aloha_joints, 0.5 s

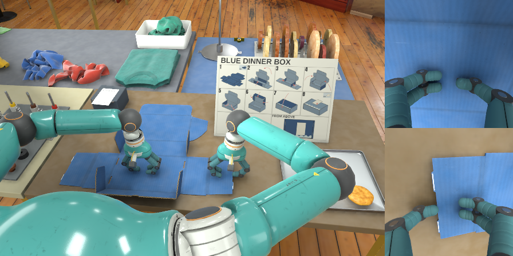R joints 65 70 -54 102 84 -79 -45, 474 -272 6, 0 12 -99, 1 99 12, 33, tips 0 -26 130, 12 24 131, -12 24 131. L joints 93 34 -79 88 81 -79 -18, 484 14 -1, 1 -3 -100, 4 100 -3, 22, tips 0 20 126, 12 -19 128, -12 -19 128. Torso joints 449. Base. Camera -206 -256 805, 75 10 -65, 9 -99 -5
[1.615, 0.593, -1.378, 1.531, 1.422, -1.377, -0.321, 0.17, 0.000, 0.020, 0.126, 0.012, -0.019, 0.128, -0.012, -0.019, 0.128, 1.140, 1.217, -0.946, 1.779, 1.471, -1.386, -0.778, 0.26, 0.000, -0.026, 0.130, 0.012, 0.024, 0.131, -0.012, 0.024, 0.131, 0.449, 0.000, 0.000, 0.000]

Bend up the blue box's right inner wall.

[1.600, 0.588, -1.392, 1.522, 1.413, -1.367, -0.327, 0.21, 0.000, 0.023, 0.129, 0.012, -0.021, 0.131, -0.012, -0.021, 0.130, 1.192, 1.218, -0.924, 1.809, 1.504, -1.444, -0.735, 0.25, 0.000, -0.024, 0.129, 0.012, 0.024, 0.130, -0.012, 0.024, 0.131, 0.448, 0.000, 0.000, 0.000]
